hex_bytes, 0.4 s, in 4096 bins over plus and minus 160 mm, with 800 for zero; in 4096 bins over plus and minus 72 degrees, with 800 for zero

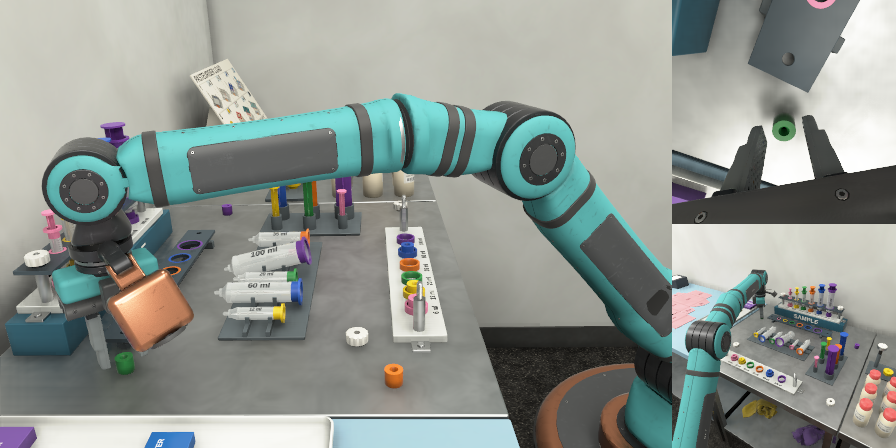R -284 401 624, 0 100 0, 82 0 57, 36. Camera 430, -1 36 93, 100 4 0

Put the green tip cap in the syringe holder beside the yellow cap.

80A80180F800800800ACD
